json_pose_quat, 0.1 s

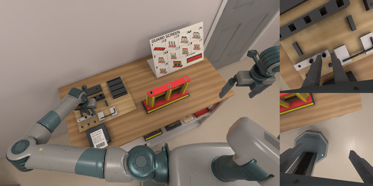R 380 -202 379, 0 0 -100, 0 -100 0, 128. L 411 577 66, 0 -1 -100, 12 -99 1, 25. Base. Camera 24 229 1084, 46 3 -89, 1 -100 -3
{"right": {"position": [0.380, -0.202, 0.379], "rotation": [0.001, -1.000, 0.002, 0.002], "gripper": 0.128}, "left": {"position": [0.411, 0.577, 0.066], "rotation": [0.005, 0.998, 0.059, 0.000], "gripper": 0.025}, "base": [0.000, 0.000, 0.000]}

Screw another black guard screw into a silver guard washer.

{"left": {"position": [0.409, 0.584, 0.063], "rotation": [0.000, 0.997, 0.078, -0.002]}}
